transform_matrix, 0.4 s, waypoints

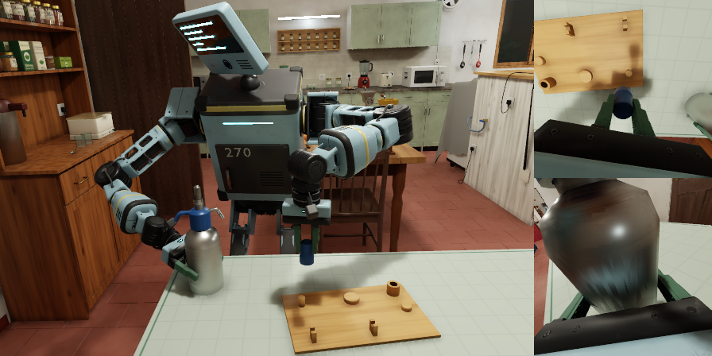R 503 -61 64, 37 88 -30, 92 -39 0, 96. L 542 217 158, 0 0 -100, -4 -100 0, 29. Base. Camera 1352 265 610, -94 -16 -31, -16 99 -4
right matrix: 0.117 0.921 0.371 0.503 0.279 -0.389 0.878 -0.061 0.953 0.000 -0.303 0.064; gripper: 0.096
left matrix: 0.999 -0.043 0.002 0.542 -0.043 -0.999 -0.003 0.217 0.002 0.003 -1.000 0.158; gripper: 0.029
base: 0.000 0.000 0.000

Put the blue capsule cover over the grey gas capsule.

right matrix: 0.118 0.921 0.370 0.502 0.280 -0.389 0.878 -0.061 0.953 0.000 -0.304 0.064; gripper: 0.080
left matrix: 0.986 -0.169 -0.002 0.510 -0.169 -0.986 -0.004 0.117 -0.001 0.004 -1.000 0.283; gripper: 0.016
